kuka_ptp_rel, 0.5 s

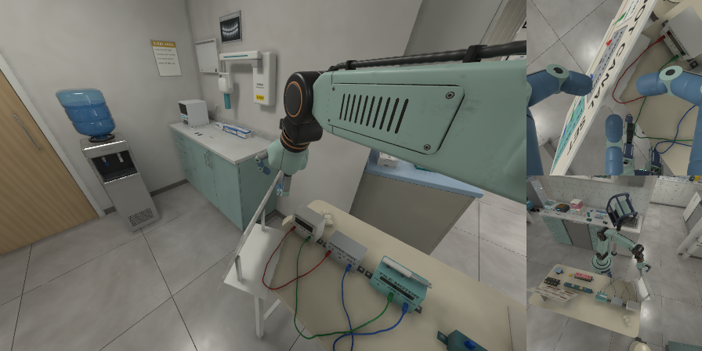R joints -26 -2 87 -5 58 136, 474 211 1261, 44 20 -88, -25 -91 -33, 44, tips 0 -30 133, 26 15 133, -26 15 133. Torso joints 250. Base. Camera 63 217 1521, 85 7 -52, 8 -100 0

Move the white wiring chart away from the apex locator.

PTP_REL {A1 0.21, A2 0.60, A3 1.09, A4 0.04, A5 -1.83, A6 0.17}
GRIP(33.4)
SET_thumb({thumb_x 0.0, thumb_y 6.5, thumb_z 0.0})
SET_index({index_x -4.3, index_y -2.8, index_z -0.2})
SET_middle({middle_x 4.8, middle_y -2.6, middle_z -0.1})
